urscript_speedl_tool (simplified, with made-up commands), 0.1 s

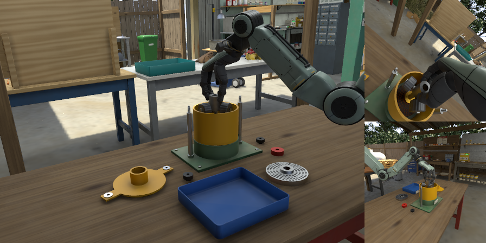R 100 249 1001, 0 100 0, -58 0 82, 30, tips 21 30 148, 31 80 150, 8 80 150, -14 51 67. Camera 459, -1 32 95, 100 4 0

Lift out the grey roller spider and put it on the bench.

speedl(in_tool([-0.002, -0.001, -0.100, 0.00, 0.00, 0.00]), a=5)
rq_move(222)
set_thumb([0.000, 0.000, 0.000])
set_index([0.000, 0.000, 0.000])
set_middle([0.000, 0.000, 0.000])
set_ring([0.000, 0.000, 0.000])
